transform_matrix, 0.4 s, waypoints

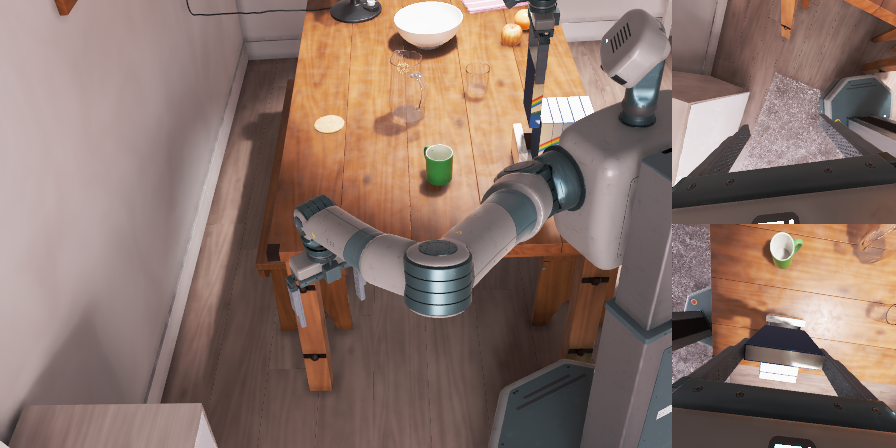R 617 -171 1092, -1 0 -100, 88 -48 0, 125. L 215 639 987, 2 -2 -100, 2 -100 2, 128. Base. Camera -779 989 2169, 69 -27 -67, -43 -90 -9
right matrix: 0.478 0.878 -0.006 0.617 0.878 -0.478 0.000 -0.171 -0.003 -0.005 -1.000 1.092; gripper: 0.125
left matrix: 1.000 0.022 0.023 0.215 0.022 -1.000 -0.021 0.639 0.023 0.022 -1.000 0.987; gripper: 0.128
base: 0.000 0.000 0.000

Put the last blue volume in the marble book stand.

right matrix: 0.477 0.879 -0.012 0.616 0.879 -0.477 -0.009 -0.175 -0.013 -0.006 -1.000 0.975; gripper: 0.110
left matrix: 1.000 0.021 0.023 0.215 0.022 -1.000 -0.021 0.639 0.022 0.021 -1.000 0.987
